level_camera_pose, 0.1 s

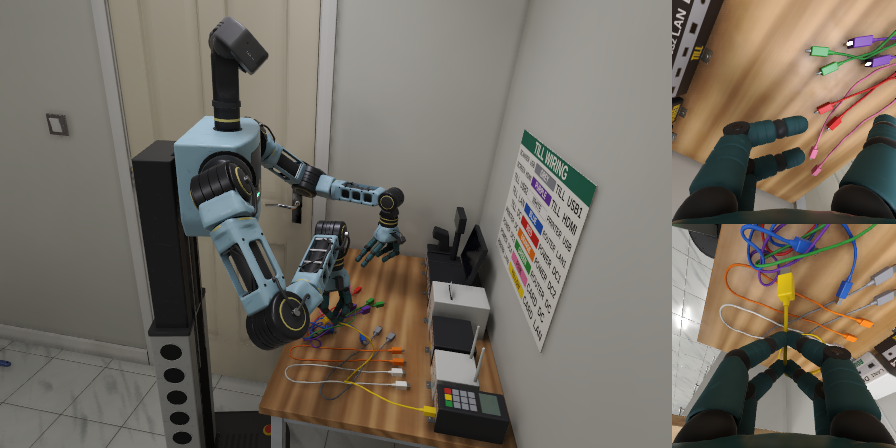R 35 659 874, 9 98 -19, 92 -1 39, 0, tips 19 -2 130, 19 8 131, -19 5 132, -19 -4 132. L 204 681 1227, 0 100 0, -89 0 -45, 63, tips 18 92 115, 19 13 111, -19 13 111, -19 92 115. Base. Camera 798, 2 41 91, 100 -6 0
R509665469509598481592499539000t500500500i500500500m500500500r500500500 L551670557500600500411500455063t500500500i500500500m500500500r500500500 B500500500

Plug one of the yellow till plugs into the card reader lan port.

R503666463500599487600500501000t500527480i500459465m500460465r500541464 Lt500500499
